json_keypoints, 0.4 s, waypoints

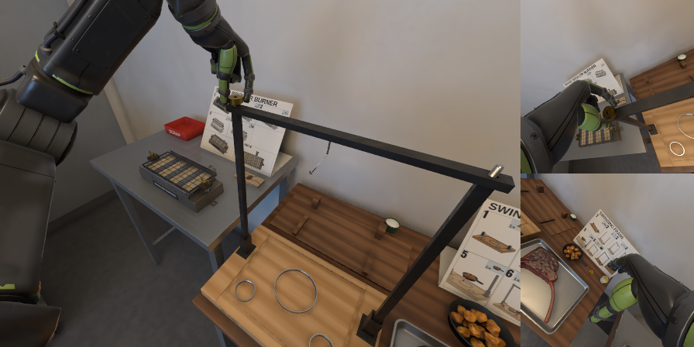R 178 -582 1150, 0 0 -100, 100 -9 0, 96, tips 15 -12 123, 21 106 124, 4 106 125, -13 107 122, -28 104 102. L 512 186 1299, 1 -1 -100, -99 14 -1, 6, tips -2 -32 124, 32 -60 125, 7 -45 69, -10 -42 62, -22 -40 56. Base. Head 16 37. Camera 104 22 1441, 77 21 -60, 27 -96 0
{"right": {"points": [177.5, -582.4, 1270.3, 120.1, -576.4, 1150.2, 235.5, -587.3, 1150.5], "thumb": [15.0, -12.1, 123.1], "index": [21.1, 105.7, 124.2], "middle": [4.0, 106.4, 125.3], "ring": [-12.5, 106.7, 121.6], "little": [-28.1, 104.4, 102.2]}, "left": {"points": [511.3, 186.9, 1419.4, 499.6, 187.8, 1299.3, 525.0, 184.3, 1299.5], "thumb": [-1.7, -32.1, 124.4], "index": [31.6, -60.3, 125.3], "middle": [6.5, -45.1, 69.3], "ring": [-10.3, -42.0, 62.0], "little": [-21.8, -40.2, 56.1]}, "base": [0.0, 0.0, 0.000], "head": [0.271, 0.649]}

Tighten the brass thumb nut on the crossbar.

{"right": {"points": [178.5, -581.3, 1270.6, 120.2, -575.9, 1150.8, 235.7, -586.6, 1150.4], "thumb": [14.9, -12.0, 123.1], "index": [21.1, 105.6, 124.3], "middle": [3.9, 106.3, 125.3], "ring": [-12.6, 106.7, 121.6]}, "left": {"points": [512.3, 185.3, 1419.4, 492.4, 188.7, 1299.3, 533.2, 183.0, 1299.5], "thumb": [16.2, -21.3, 124.5], "index": [15.3, -70.7, 125.2], "middle": [6.4, -45.4, 67.6], "ring": [-10.4, -41.9, 60.3], "little": [-21.0, -40.3, 55.3]}, "base": [0.3, 0.2, 0.000], "head": [0.270, 0.650]}
